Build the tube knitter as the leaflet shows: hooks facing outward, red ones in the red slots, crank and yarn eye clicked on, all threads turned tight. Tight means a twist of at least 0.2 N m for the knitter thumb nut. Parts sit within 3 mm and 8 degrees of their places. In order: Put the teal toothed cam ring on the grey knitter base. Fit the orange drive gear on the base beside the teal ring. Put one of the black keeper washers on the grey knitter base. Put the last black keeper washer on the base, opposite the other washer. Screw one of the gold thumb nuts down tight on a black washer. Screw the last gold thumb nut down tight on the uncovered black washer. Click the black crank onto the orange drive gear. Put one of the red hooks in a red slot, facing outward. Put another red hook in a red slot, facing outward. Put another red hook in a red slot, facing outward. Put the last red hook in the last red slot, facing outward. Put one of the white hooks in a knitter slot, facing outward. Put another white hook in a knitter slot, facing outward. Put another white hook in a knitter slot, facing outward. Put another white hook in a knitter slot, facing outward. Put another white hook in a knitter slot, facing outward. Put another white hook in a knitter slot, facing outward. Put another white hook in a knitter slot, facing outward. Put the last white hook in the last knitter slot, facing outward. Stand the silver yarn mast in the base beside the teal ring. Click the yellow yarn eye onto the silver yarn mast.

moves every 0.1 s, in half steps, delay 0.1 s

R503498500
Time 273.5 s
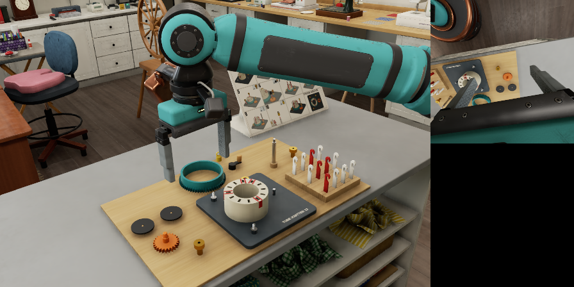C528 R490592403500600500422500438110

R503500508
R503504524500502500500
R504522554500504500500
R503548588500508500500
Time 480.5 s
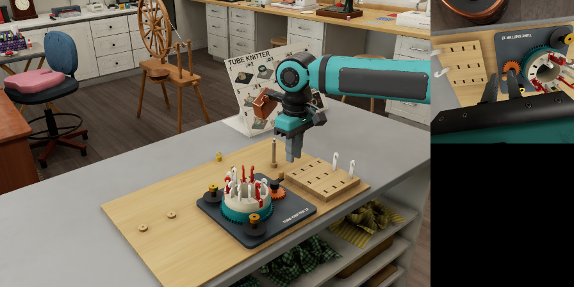C528 R556636483500600499421499438019

R633532603501516498500
R633532603
R624530595
R611528583
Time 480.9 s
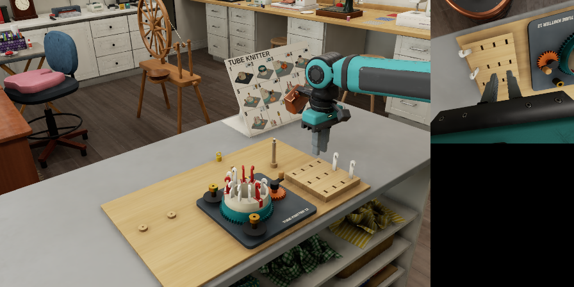C528 R576641499499600499418498443019

R582528561
R555526540
R528518519
hold
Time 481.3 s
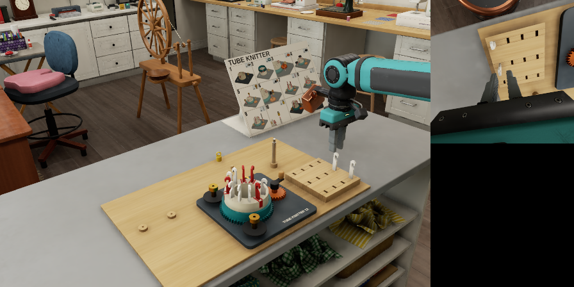C528 R585645506500600499418499443019

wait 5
R500498497
hold
hold
hold
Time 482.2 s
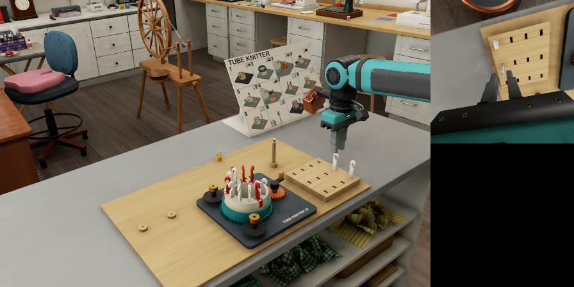C528 R585645506500600499418500442019

R500510497
R500520497
R500530497502502501500
R501528498
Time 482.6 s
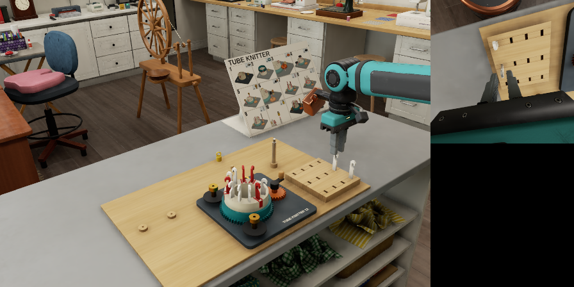C528 R585649506500600500418500443019

R501522498
R501512498500500500481
hold
R501500498
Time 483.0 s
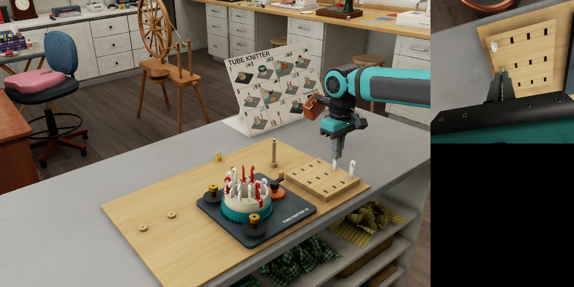C528 R585651506500600500418500443004

hold
R501498498
R501484498
R500464497
R494436495500496500500
